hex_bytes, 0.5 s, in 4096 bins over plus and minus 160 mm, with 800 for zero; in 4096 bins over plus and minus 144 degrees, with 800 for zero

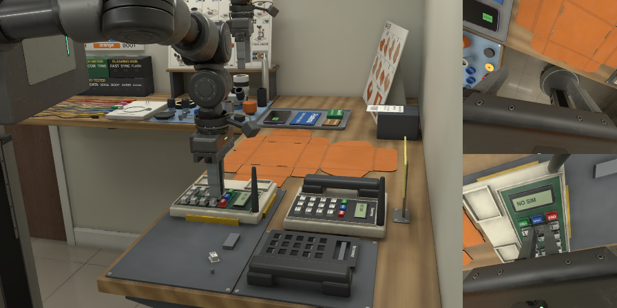R -47 390 963, 0 100 0, -30 0 -95, 15. L 26 211 1455, 0 100 0, -15 0 -99, 110. Base. Camera 1240, -1 31 95, 100 5 0

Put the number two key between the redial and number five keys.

8027FC7F6800800800B96800800800800800800000800800800
